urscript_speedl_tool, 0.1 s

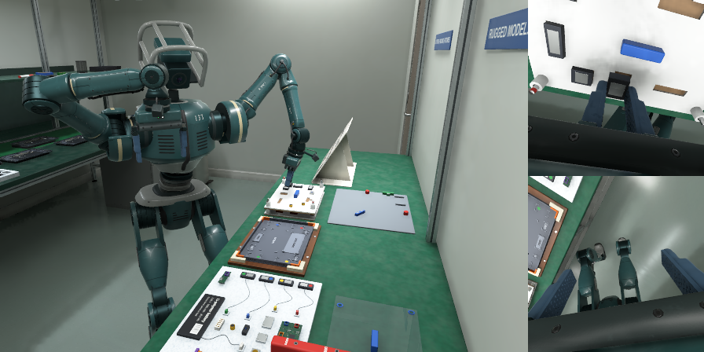R -278 271 978, 0 100 0, -88 0 -48, 110. L 106 529 1486, -20 98 7, -28 1 -96, 24. Base. Camera 616, 0 32 95, 100 0 0

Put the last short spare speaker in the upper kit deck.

speedl(in_tool([0.000, 0.000, 0.000, 0.00, 0.00, 0.00]), a=5) # right
rq_move(0) # right
speedl(in_tool([-0.033, 0.025, 0.077, 0.00, 0.00, 0.00]), a=5) # left
rq_move(255) # left
set_base([0.000, 0.000, 0.00])
